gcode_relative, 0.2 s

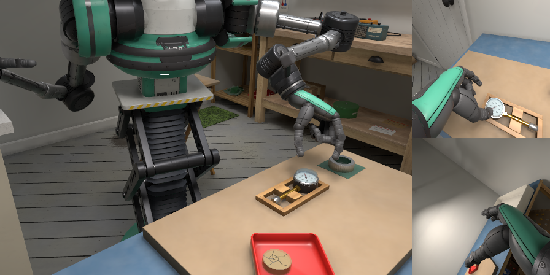R 318 -385 1099, 70 71 11, 71 -70 4, 96, tips 15 -12 123, 21 106 124, 4 106 125, -13 107 122, -28 104 102. L 515 183 919, 42 -26 -87, -49 -87 2, 37, tips 16 -11 124, 15 -83 125, 6 -44 74, -10 -40 65, -21 -39 60. Base. Camera 1026 -291 1248, -84 36 -41, 39 92 1

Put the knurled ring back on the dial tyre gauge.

T2 G91 G1 X-11.4 Y39.5 Z2.5 A5.0 B10.0 C8.8 S36.7
